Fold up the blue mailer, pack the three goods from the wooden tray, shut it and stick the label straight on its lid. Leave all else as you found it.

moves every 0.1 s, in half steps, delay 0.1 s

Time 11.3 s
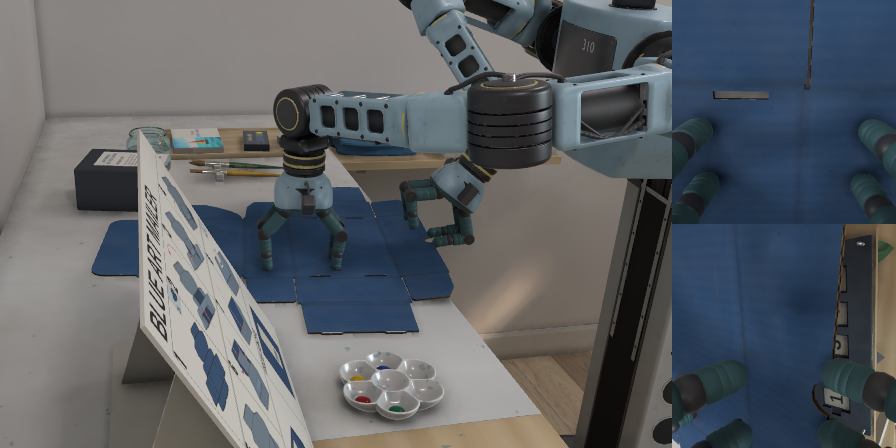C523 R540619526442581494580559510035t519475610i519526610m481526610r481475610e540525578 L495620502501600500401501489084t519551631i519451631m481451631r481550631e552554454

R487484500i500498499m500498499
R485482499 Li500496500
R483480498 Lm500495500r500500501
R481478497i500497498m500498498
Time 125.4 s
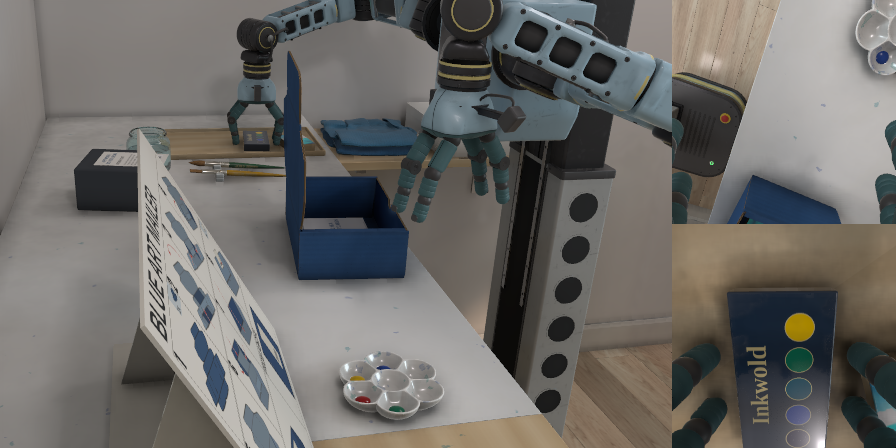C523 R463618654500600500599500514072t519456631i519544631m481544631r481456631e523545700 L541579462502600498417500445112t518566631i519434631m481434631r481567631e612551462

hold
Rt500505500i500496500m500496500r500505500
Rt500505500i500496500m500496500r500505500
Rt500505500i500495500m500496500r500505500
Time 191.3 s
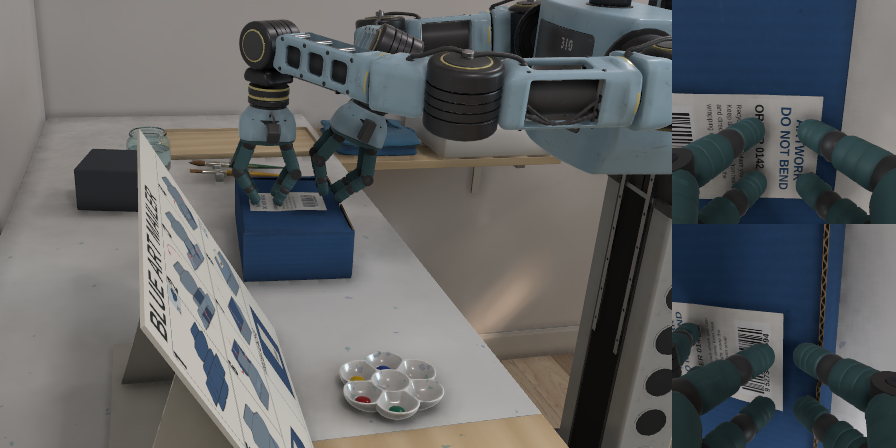C523 R505599523463593494591538516010t518487631i519513631m481513631r481487631e526555602 L480600518497600499402497483019t518515631i519481633m481482632r481515631e544550474

Li500503499m500503499
Li500504499
R505496507 Lt500511500i500492499m500490499r500511500
R512488520
R520478540 L504500502
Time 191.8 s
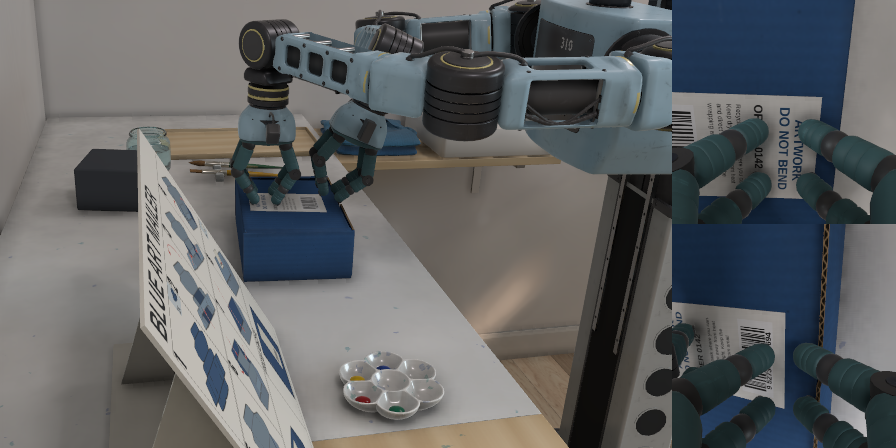C523 R505599523463593494591538515010t518487631i519513631m481513631r481487631e526555603 L480600518497600499402497483025t518521631i519480631m481480631r481520631e544550474

R530468560 L508502502m500496500
R527460584 L517494502
R513456606 L531478505
R496454622 L550466508
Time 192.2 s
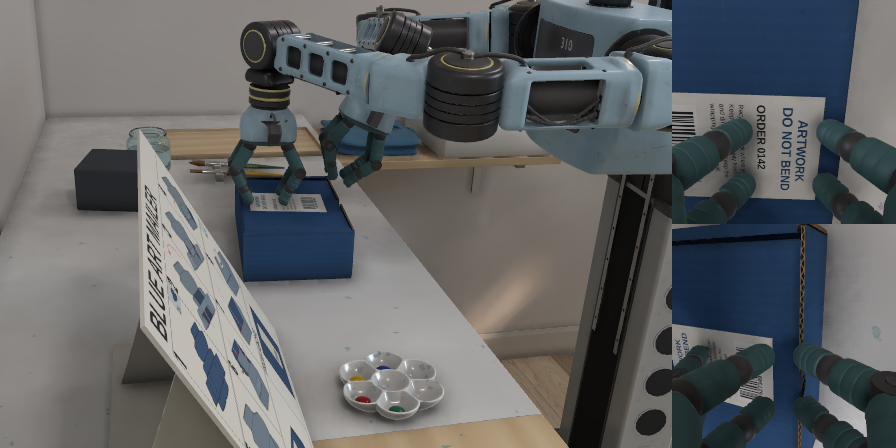C523 R509593534462592493591538515010t518487631i519513631m481513631r481487631e527553616 L481600519497600499402497483036t518526631i519474631m481474631r481526631e544550472

R484454631 L568468513
R479456633 L573488511
R478458630503500499500 L562516510
R480462613 L544534507
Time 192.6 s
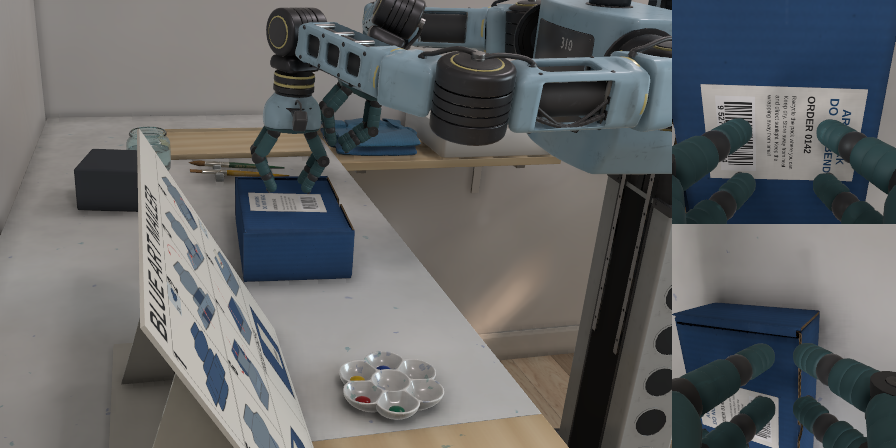C523 R507586553463592493591538515010t518487631i519513631m481513631r481487631e533551632 L490596520496600499402496483036t518526631i519474631m481474631r481526631e546550466

R485470587 L523538503
R491482556 L511530501
R497490528 L504522497
L504506497
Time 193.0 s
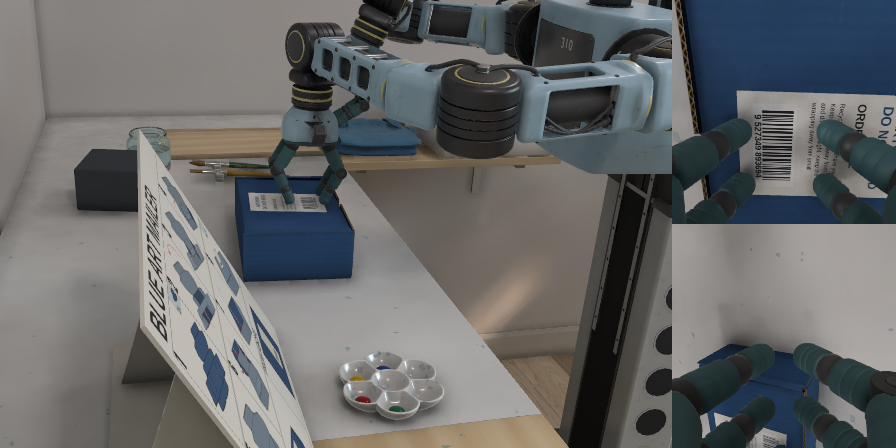C523 R504581570463593493591538516010t518487631i519513631m481513631r481487631e541549646 L495602521497600499402497483036t519526631i519474631m481474631r481526631e547553463

L502494496
L502476496t500499500r500499500
L503454495
R503498499 L509438478
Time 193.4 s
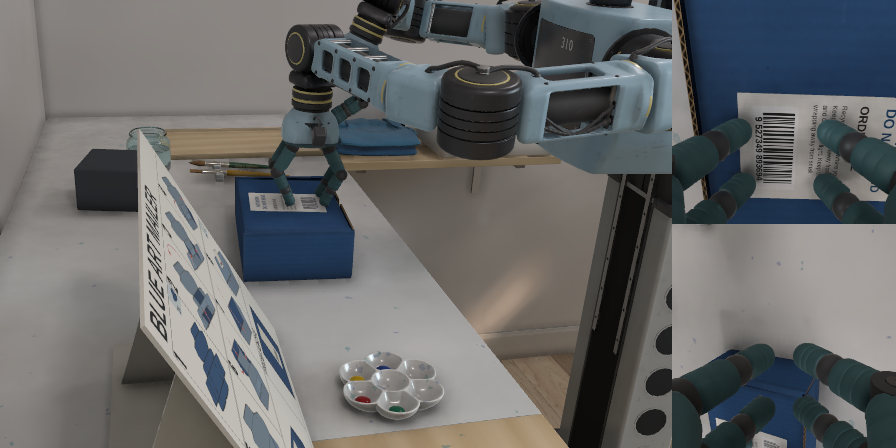C523 R504581571463593494591537516010t518487631i519513631m481513631r481487631e541549646 L495601521497600499402497483037t518526631i519474631m481474631r481527631e547552463

L519434447
L527434417
L531440397
L534444387
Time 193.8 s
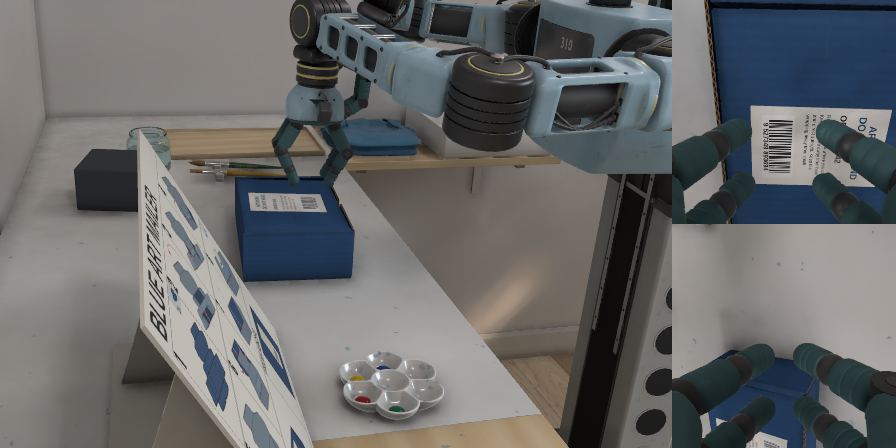C523 R504581571463593493591538516010t518487631i519513631m481513631r481487631e542549646 L497590514497600499402497483036t518526631i519474631m481474631r481526631e549548457

L536448383e552472421
L536448386e556466426
L535450390
L530456403
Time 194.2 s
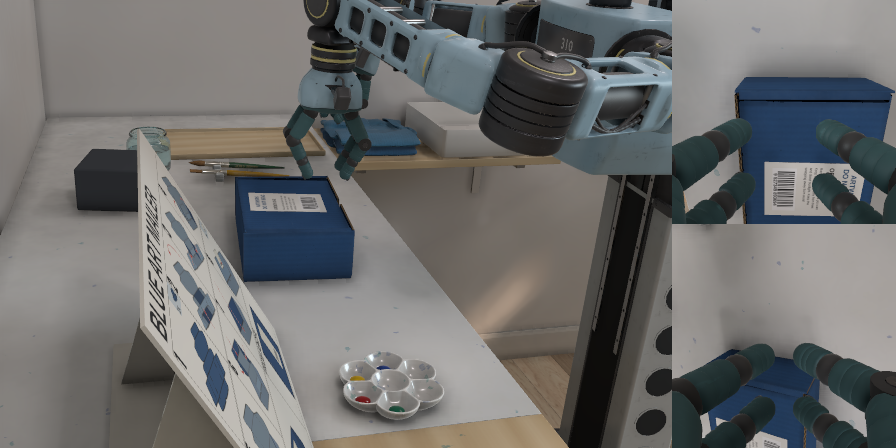C523 R504581571463593494591537516010t518487631i519513631m481513631r481487631e541549646 L503581495497600500402497483036t518526631i519474631m481474631r481526631e558544443

L522466426
L516478452
hold
hold
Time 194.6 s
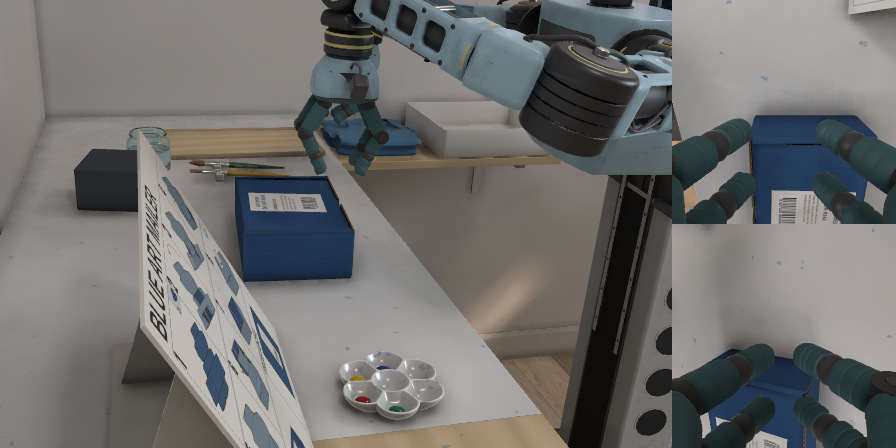C523 R504581570463593494591537516010t518487631i519513631m481513631r481487631e541549646 L507575481497600500402497483036t518526631i519474631m481474631r481526631e566542435

L503498499
hold
hold
hold
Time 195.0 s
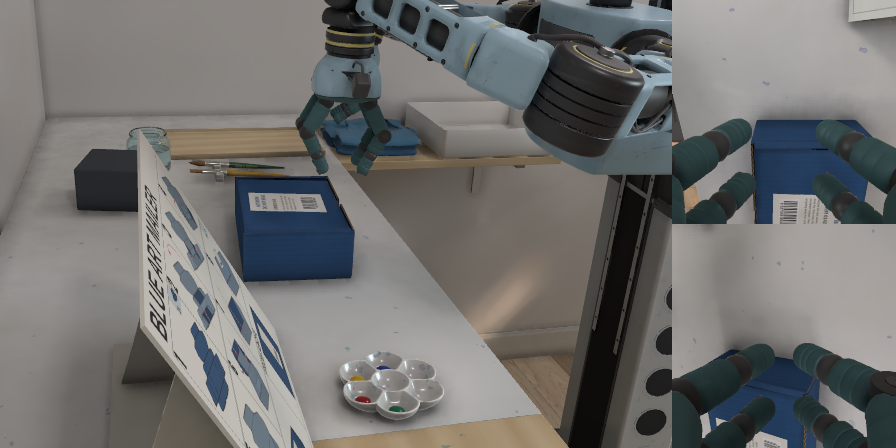C523 R504581571463593494591537516010t518487631i519513631m481513631r481487631e541549646 L507574480497600500402497483036t518526631i519474631m481474631r481526631e566541434

hold
R504498502
hold
hold
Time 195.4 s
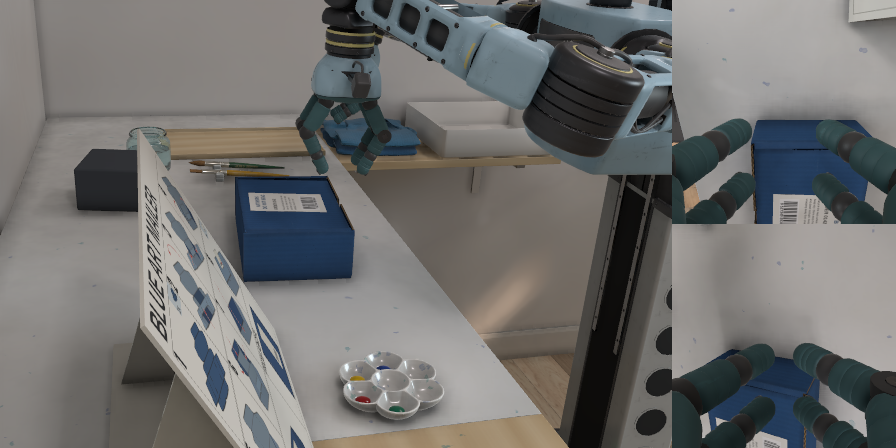C523 R504581571463593494591537516010t518487631i519513631m481513631r481487631e542549646 L507574480497600499402497483036t518526631i519474631m481474631r481526631e566541434

hold
hold
hold
hold
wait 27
done
